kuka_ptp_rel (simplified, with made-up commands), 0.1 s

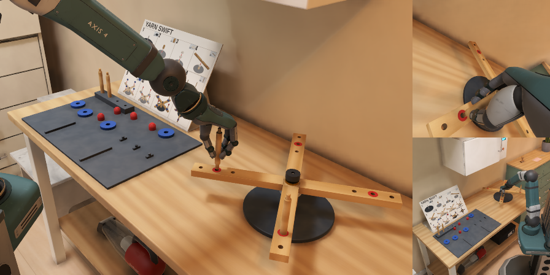R joints 68 14 118 10 2, 274 -476 142, 3 0 -100, 35 -94 1, 5, tips 14 36 124, 24 58 125, 6 55 126. Torso joints 474. Base. Camera -559 -531 655, 87 9 -49, 11 -99 1

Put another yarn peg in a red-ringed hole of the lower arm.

PTP_REL {A1 0.00, A2 0.38, A3 0.17, A4 -0.55, A5 0.00}
GRIP(0.0)
